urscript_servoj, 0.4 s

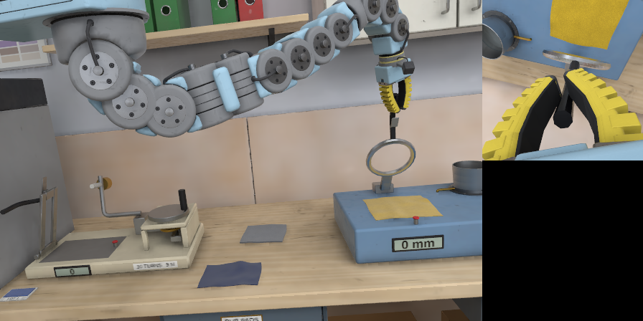R joints -22 35 -11 4 9 -35 105, 684 510 388, 13 22 -97, -82 -52 -23, 8. Torso joints 327. Base. Camera 506 -645 517, -24 95 -21, 97 22 -11
servoj([-0.3844, 0.6029, -0.1983, 0.0694, 0.1652, -0.6043, 1.8354])
rq_move(234)
set_torso([0.327])
set_base([0.000, 0.000, 0.0000])

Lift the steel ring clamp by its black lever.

servoj([-0.3834, 0.6031, -0.1998, 0.0707, 0.1671, -0.6058, 1.8299])
rq_move(124)
set_base([0.000, 0.000, -0.0003])
